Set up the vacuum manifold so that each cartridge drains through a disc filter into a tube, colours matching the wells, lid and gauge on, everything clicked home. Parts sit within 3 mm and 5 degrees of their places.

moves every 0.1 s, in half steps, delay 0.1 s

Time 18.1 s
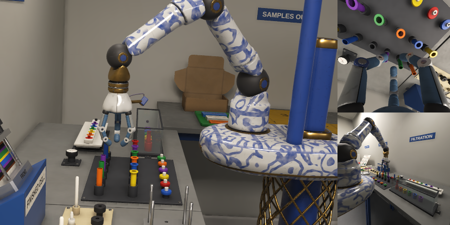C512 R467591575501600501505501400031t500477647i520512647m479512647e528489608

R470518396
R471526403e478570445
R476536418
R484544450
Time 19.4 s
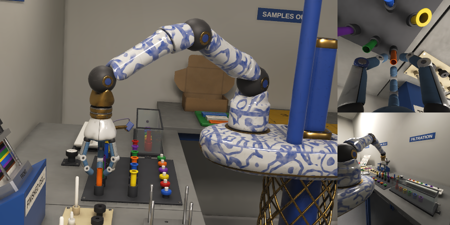C512 R460603552500600500505500400031t500477647i520512647m479512647e521509594

R503498503t500509500i495497500m505497500
Rt500508500i495497500m506497500
Ri494497500m506497500
Rt500504500i494497500m506497500
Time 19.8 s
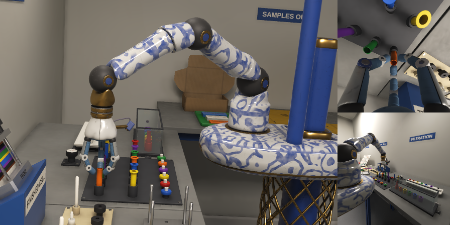C512 R460603552500600500505500400019t500484647i516509647m484509647e521509595

Rt500503499i496498498m504498498
Rt500508497i491495495m509495495
Rt500512494i486492491m514492491
Rt500513494i485491491m515491491
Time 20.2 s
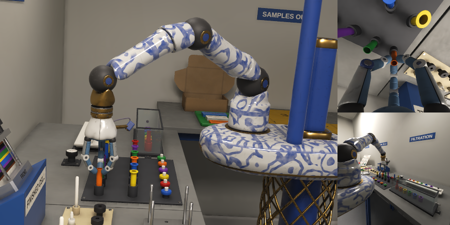C512 R460603552500600500505500400011t500487646i512507646m488507646e521509595

Rt500512494i485491491m515491491
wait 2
R499480502
R499456502
R501430503
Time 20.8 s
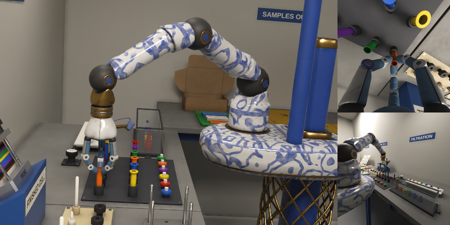C512 R460601552500600500505500400010t500488646i512507646m488507646e522507596

R502416505
R507420531
R514434560
R522452587
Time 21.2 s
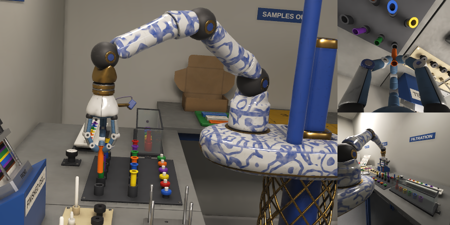C512 R461584557500600500505500400010t500488646i512507646m488507646e526496601

R525470600
R527482607
R528486609e535450551
R528488609e536456550
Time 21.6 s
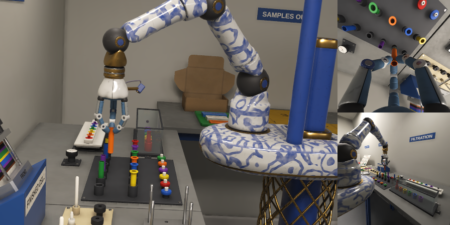C512 R466578578500600500505500400010t500488646i512507646m488507646e534482614

R528488609e531460550
R526490609e531464550
R526490609
R528488609
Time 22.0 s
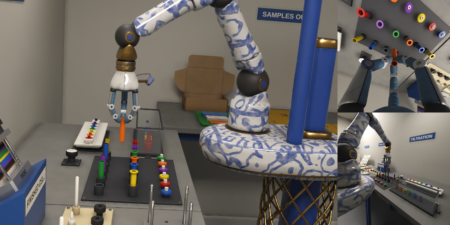C512 R472576602500600500505500400010t500488646i512507646m489507646e541474625

R526488609
R526488609
R526490609
R526492609
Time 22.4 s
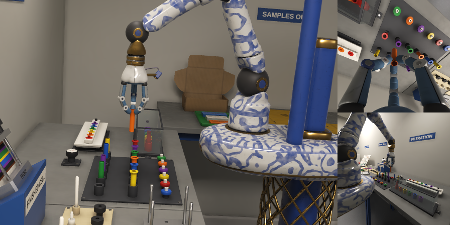C512 R478574625500600500505500400010t500488646i512507646m489507646e548469635

R526496609
R528500609
R528508609
R525518606t500512493i485492491m515492491
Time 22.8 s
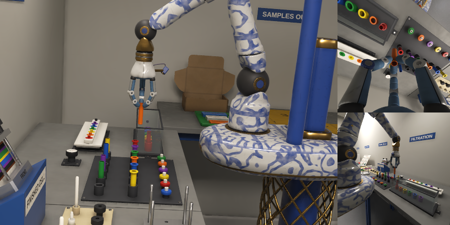C512 R484574651500600500505500400010t500488646i512507646m489507646e551467642

R525532601
R523554585
R518568566e452518510
R511566537
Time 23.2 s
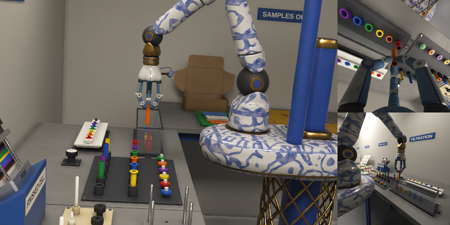C512 R488583668500600500505500400010t500489646i512508646m489507646e545470646

R503552514
R501532503500500500500
R500514500
hold
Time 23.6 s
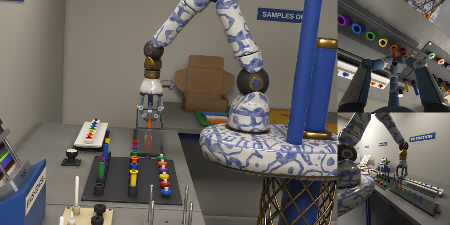C512 R489592672500600500505500400010t500489646i512508646m489507646e539472647

R499502497
hold
R500500500
hold
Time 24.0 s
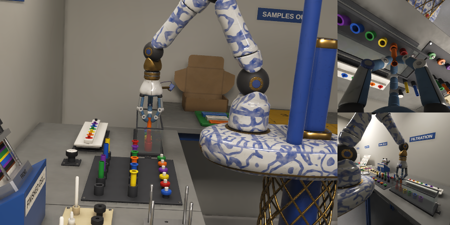C512 R489593672500600500505500400010t500489646i512508646m489507646e539472647

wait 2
R500504500
R500508500
R500512500
R500514500
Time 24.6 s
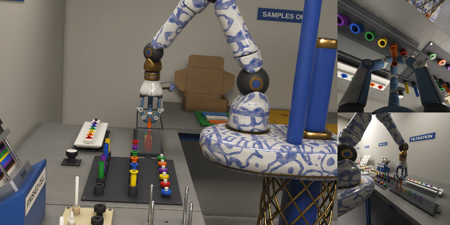C512 R489594672500600500505500400010t500489646i512508646m489507646e538473647

R501520503
R501528503
R501528503
R502524501
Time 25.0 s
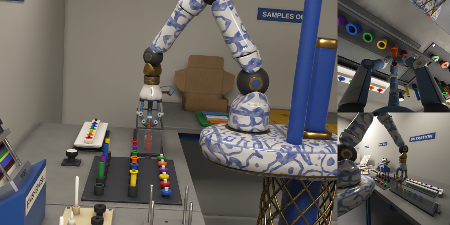C512 R489599672500600500505500400010t500489646i512508646m489507646e534475648

R502518501
R502510501
hold
hold
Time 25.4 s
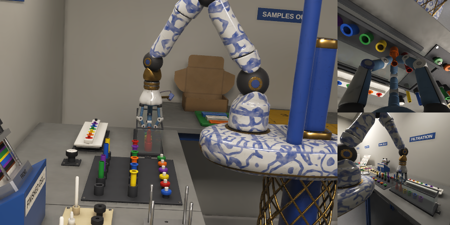C512 R489602672500600500505500400010t500489646i512508646m489507646e533476648

hold
Rt500506497i493495496m508496496
Rt500501500i499500500m501500500
Rt500499500i501501500m499500500
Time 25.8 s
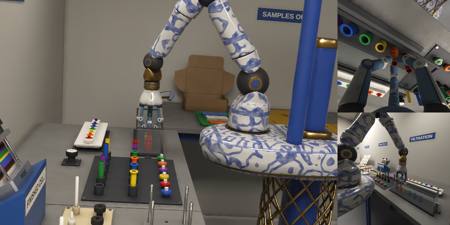C512 R489602672500600500505500400011t500488646i513508646m488508646e533476648

Rt500498500i501501500m499501500
Rt500498499i501501499m498501499
Rt500498499i502501499m498501499
Rt500495500i504502500m496502500
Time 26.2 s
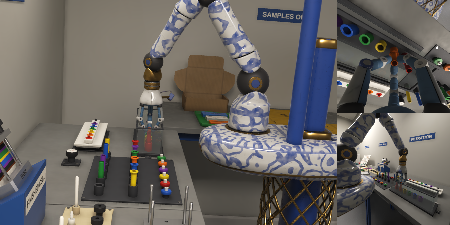C512 R489602672500600500505500400016t500485645i514509646m486509646e533476648

Rt500495501i503501501
Rt500496501
R500500500i502500501
Ri503500500
Rt500499500i503500500m499500500
hold
Rm498500501
Ri504501501
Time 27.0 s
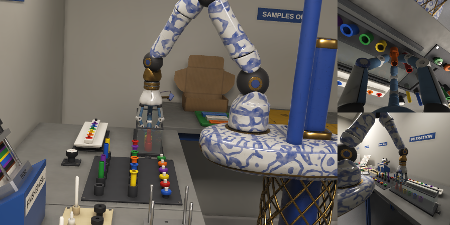C512 R489602672500600500505500400024t500480646i516510646m483511647e533476648

R500498500t500498500i505502501m496501501
R500492500i506502501
R500480500i506502501m495501500
R502468501
R497452497m499500500
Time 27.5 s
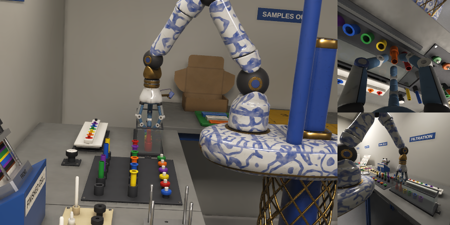C512 R489598672500600500505500400031t500478646i521512647m479511647e536474648

R489436489i498499500m501500500
R476438470t500499500i498500500m501500500
R457454447
R441478430i499500500
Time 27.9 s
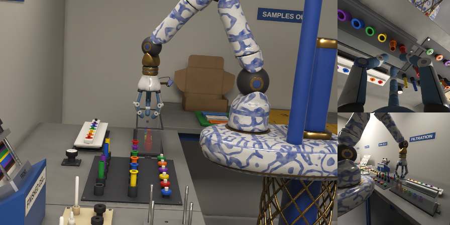C512 R484586666500600500505500400030t500477646i520512647m480511647e542471645

R436498421e468518463
R435510418
R435516418
R436522421
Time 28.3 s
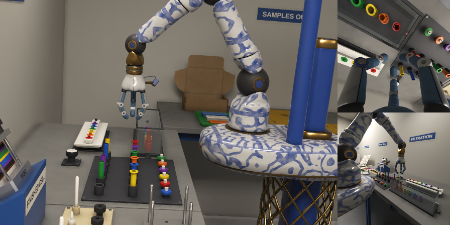C512 R470587649501600500505500400030t500477646i520512647m480511647e533476637

R436526421
R440534425
R447546434
R462550456
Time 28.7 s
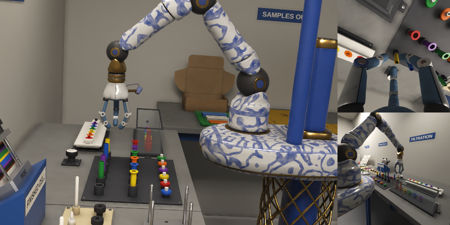C512 R458595633501600500505500400030t500477646i520512647m480511647e523485630

R483548480
R496536494
R500520500
R500508500
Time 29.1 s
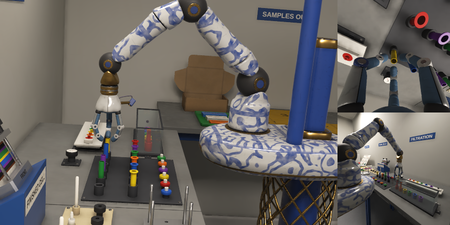C512 R455602630501600500505500400030t500477646i520512647m480511647e518490628

hold
R501502503
hold
R500500500
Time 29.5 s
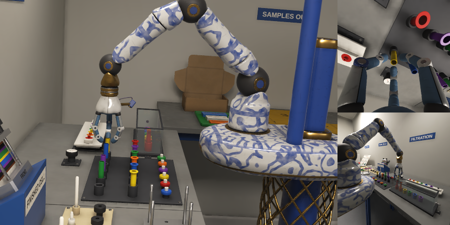C512 R455603630500600500505500400030t500477646i520512647m480511647e518490628

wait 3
Rt500505500i495497500m505497500
Rt500511500m509495500
Ri495497500m505498500
Rt500505500i495497499m505497499
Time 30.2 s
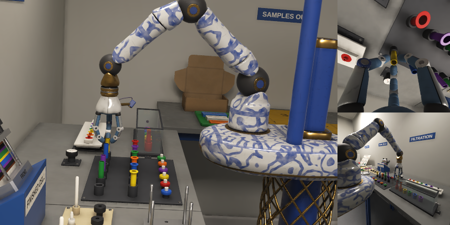C512 R455603630500600500505500400016t500486646i516509647m486508647e518490628

Ri497498499
Rt500505498i492495496m509495496
Rt500510495i486492492m514492492
Rt500512493i484491490m517491490
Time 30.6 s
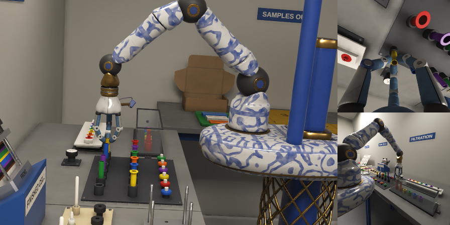C512 R455603630500600500505500400011t500488646i513507646m488506646e518490628

hold
Rt500511494i485492491m515492491
hold
hold
hold
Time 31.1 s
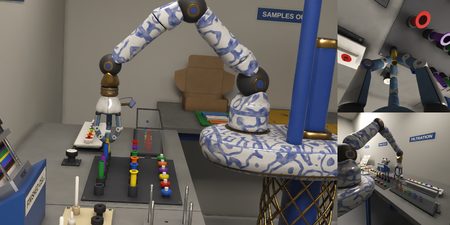C512 R455603630500600500505500400010t500488645i512507646m488506646e518490628

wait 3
R500478500
R500454500
R500426500e531470498
R504406506
